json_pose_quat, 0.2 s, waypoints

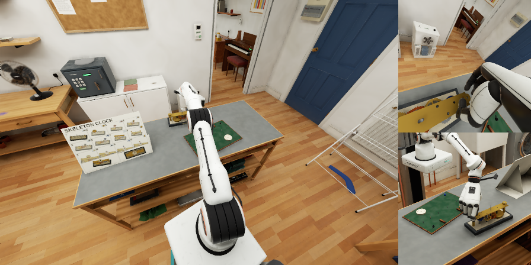R 845 -353 88, 0 -1 -100, 45 -89 1, 14, tips 24 41 157, 25 91 157, 9 62 100, -14 57 92, -31 56 80. Camera 12 113 783, 60 -36 -72, -52 -86 0
{"arm": {"position": [0.845, -0.353, 0.088], "rotation": [0.004, 0.972, 0.233, 0.001], "gripper": 0.014, "thumb": [0.024, 0.041, 0.157], "index": [0.025, 0.091, 0.157], "middle": [0.009, 0.062, 0.100], "ring": [-0.014, 0.057, 0.092], "little": [-0.031, 0.056, 0.080]}}

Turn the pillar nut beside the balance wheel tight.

{"arm": {"position": [0.845, -0.353, 0.087], "rotation": [0.002, 0.972, 0.235, 0.001], "gripper": 0.015, "thumb": [0.024, 0.041, 0.155], "index": [0.024, 0.091, 0.157], "middle": [0.008, 0.062, 0.103], "ring": [-0.014, 0.057, 0.094], "little": [-0.031, 0.057, 0.082]}}
